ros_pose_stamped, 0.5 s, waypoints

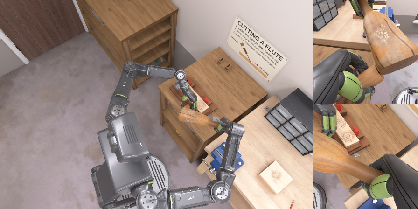R 538 0 1030, -37 -1 -93, 68 67 -28, 0, tips 15 49 120, 21 53 124, 5 41 118, -11 43 119, -27 50 109. L 454 201 975, -40 -39 -83, -68 74 -2, 32, tips 14 -22 124, 21 -70 125, 4 -69 125, -13 -65 121, -27 -66 109. Base. Camera 95 -264 2278, 14 39 -91, 93 -38 -2
right_pose: {position: {x: 0.5377, y: 0.0003, z: 1.0299}, orientation: {x: -0.395, y: -0.899, z: 0.083, w: 0.170}}
right_gripper: {position: 0.0000}
right_thumb: {thumb_x: 0.0153, thumb_y: 0.0490, thumb_z: 0.1196}
right_index: {index_x: 0.0210, index_y: 0.0533, index_z: 0.1242}
right_middle: {middle_x: 0.0047, middle_y: 0.0408, middle_z: 0.1180}
right_ring: {ring_x: -0.0110, ring_y: 0.0428, ring_z: 0.1188}
right_little: {little_x: -0.0271, little_y: 0.0495, little_z: 0.1087}
left_pose: {position: {x: 0.4537, y: 0.2012, z: 0.9749}, orientation: {x: 0.344, y: -0.892, z: 0.114, w: 0.269}}
left_gripper: {position: 0.0322}
left_thumb: {thumb_x: 0.0138, thumb_y: -0.0221, thumb_z: 0.1240}
left_index: {index_x: 0.0215, index_y: -0.0697, index_z: 0.1251}
left_middle: {middle_x: 0.0045, middle_y: -0.0688, middle_z: 0.1247}
left_ring: {ring_x: -0.0125, ring_y: -0.0645, ring_z: 0.1215}
left_little: {little_x: -0.0273, little_y: -0.0661, little_z: 0.1089}
base: {forward: 0.0000, left: 0.0000, turn_left: 0.000}

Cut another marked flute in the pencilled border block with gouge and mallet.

right_pose: {position: {x: 0.4772, y: -0.0636, z: 1.0879}, orientation: {x: -0.264, y: -0.930, z: 0.099, w: 0.235}}
right_thumb: {thumb_x: 0.0203, thumb_y: 0.0800, thumb_z: 0.1006}
right_index: {index_x: 0.0192, index_y: 0.0249, index_z: 0.1073}
right_middle: {middle_x: 0.0054, middle_y: 0.0396, middle_z: 0.1180}
right_little: {little_x: -0.0276, little_y: 0.0495, little_z: 0.1086}
left_pose: {position: {x: 0.4496, y: 0.1964, z: 0.9769}, orientation: {x: 0.340, y: -0.894, z: 0.114, w: 0.268}}
left_gripper: {position: 0.0176}
left_thumb: {thumb_x: 0.0182, thumb_y: -0.0595, thumb_z: 0.1093}
left_index: {index_x: 0.0207, index_y: -0.0496, index_z: 0.1191}
left_middle: {middle_x: 0.0040, middle_y: -0.0598, middle_z: 0.1218}
left_ring: {ring_x: -0.0120, ring_y: -0.0590, ring_z: 0.1199}
left_little: {little_x: -0.0272, little_y: -0.0661, little_z: 0.1089}
base: {forward: 0.0001, left: 0.0001, turn_left: 0.000}
